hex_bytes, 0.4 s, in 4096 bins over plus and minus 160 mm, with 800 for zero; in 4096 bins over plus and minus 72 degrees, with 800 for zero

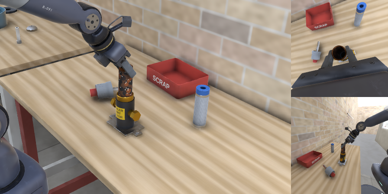R -46 466 994, 45 81 38, 64 1 -77, 41. Base. Camera 1509, 1 49 87, 100 -2 0

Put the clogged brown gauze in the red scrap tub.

8E57F76AF800800800B78800800800
